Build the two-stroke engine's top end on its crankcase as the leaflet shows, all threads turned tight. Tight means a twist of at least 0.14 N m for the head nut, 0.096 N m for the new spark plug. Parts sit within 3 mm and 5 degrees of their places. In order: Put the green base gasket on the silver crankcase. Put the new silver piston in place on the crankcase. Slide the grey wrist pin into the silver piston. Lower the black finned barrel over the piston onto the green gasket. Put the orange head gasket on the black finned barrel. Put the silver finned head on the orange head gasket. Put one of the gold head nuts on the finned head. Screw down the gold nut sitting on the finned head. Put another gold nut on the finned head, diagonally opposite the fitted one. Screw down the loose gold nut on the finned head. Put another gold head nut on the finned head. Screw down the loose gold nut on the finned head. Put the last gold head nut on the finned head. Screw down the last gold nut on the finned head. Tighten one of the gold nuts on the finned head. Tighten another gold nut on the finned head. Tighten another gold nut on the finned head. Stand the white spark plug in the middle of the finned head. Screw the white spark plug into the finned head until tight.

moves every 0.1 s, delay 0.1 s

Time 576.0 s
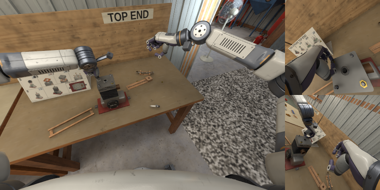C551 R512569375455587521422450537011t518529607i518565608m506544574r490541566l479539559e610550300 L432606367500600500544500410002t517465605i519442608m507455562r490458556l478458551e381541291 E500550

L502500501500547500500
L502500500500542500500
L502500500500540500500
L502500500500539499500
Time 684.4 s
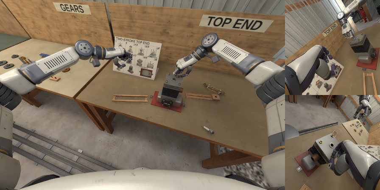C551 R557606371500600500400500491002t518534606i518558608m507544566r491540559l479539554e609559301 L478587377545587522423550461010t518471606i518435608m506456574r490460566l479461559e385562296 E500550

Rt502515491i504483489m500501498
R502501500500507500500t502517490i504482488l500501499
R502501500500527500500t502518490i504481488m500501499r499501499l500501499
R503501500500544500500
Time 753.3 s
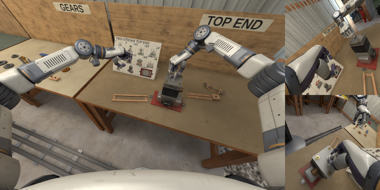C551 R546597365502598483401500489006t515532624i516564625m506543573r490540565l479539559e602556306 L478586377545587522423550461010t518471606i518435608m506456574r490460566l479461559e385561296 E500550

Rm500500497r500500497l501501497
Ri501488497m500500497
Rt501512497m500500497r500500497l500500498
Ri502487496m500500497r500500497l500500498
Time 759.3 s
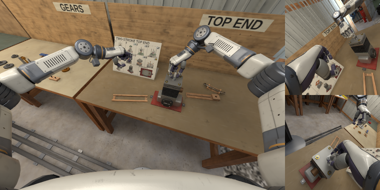C551 R546598365502598482401500490008t515532624i515566625m507543574r490540566l478539560e601556306 L478586377545587522423550461010t518471606i518435608m506456574r490460566l479461559e385561296 E500550

Rt501512496i502485496r500500497l501500497
Rt501512496m500500497
Rt501513496i501487496m500500497r500500497l501501497
Rt502514495i502487496m500500497r500500497
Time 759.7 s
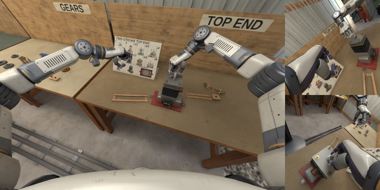C551 R546598365502598482401500489006t515533624i515564625m507543570r490540562l479539556e602556306 L478586377545587522423550461010t518471606i518435608m506456574r490460566l479461559e385561296 E500550

Ri502486496m500500497l500500498
Rm500500497r500500497l500500498
R501500500500507500500i502485495m500500497l500500498
R502500500501529500500t501515495m500500497r500501497l500501498e528497481
R503500500501548500500t501515495m500500497l500501498
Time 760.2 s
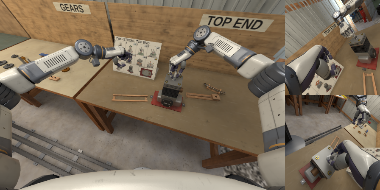C551 R546598365501598482400500493006t515533624i515564625m507544566r491540559l479540553e603556306 L478586377545587522423550461010t518471606i518435608m506456574r490460566l479461559e385561296 E500550

R503500499500554500500
R503500500500553500500m500501498r499501499l500501499e533484468 Le500501500
R502500500500548500500
R502500500501543501500
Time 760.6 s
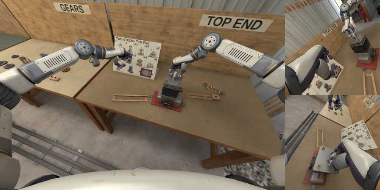C551 R546598365490598486424501565006t516533624i515564625m507544563r490541557l478541551e620550291 L478586377545587522423550461010t518471606i518435608m506456574r490460566l479461559e385561296 E500550

R502500500501541500500r500501499
R501500500500541500500
R501500500500540500500e499503501
R501500500500541500500e496520507
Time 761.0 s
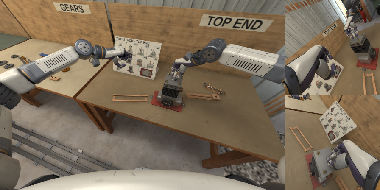C551 R547598365484599494465500594006t516533624i515563625m507545563r490542556l478542551e622547287 L478586377545587522423550461010t518471606i518435608m506456574r490460566l479461559e385561296 E500550

R501501500500546500500e488523516
R501501500500553500500t500514496i502487497r500501500
R501500500501542499500t500507499i501494499
R501500501500520499500t500500499i500501500r500499500
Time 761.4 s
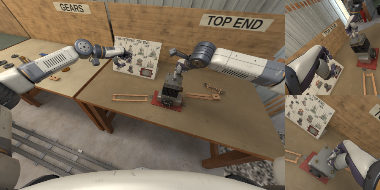C551 R546597365483598507537500593007t516532624i515563625m507545563r490543556l478542551e616552295 L478585377545587522423550461010t518471606i518435608m506456574r490460566l479461559e385561296 E500550

Rt501499500i500504500r500499500
Rt501497500i500506500
Rt501494500i500506500m500499504r500499502l500499502
Rt500494500m500499506r500499506l500499503
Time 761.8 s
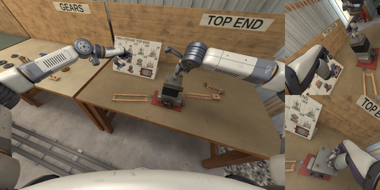C551 R547597365484598508545500589013t516528624i515567625m507545563r490542556l478542551e615552296 L478585377545587522422550461010t518471606i518435608m506456574r490460566l479461559e385561296 E500550

Rt499495500m499500506r500499506
Rt499498500m499500506r500499503l501498505
R500500500500484500500m499500506r500500502l501499504
R500500501500462500500i500501501m500499504r500500502l501499504
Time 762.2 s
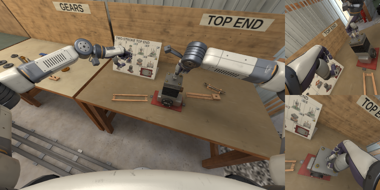C551 R547597365485599507544500590019t515523624i515570625m506544571r490540562l479539556e616552295 L478585377545587522423550461010t518471606i518435608m506456574r490460566l479461559e385561296 E500550

R501500501500450500500m500500502l500500502e522497476
R501499502500451501500m500500501r500500502
R500499502500455501500r500500502l500500501
R499500502500456501500
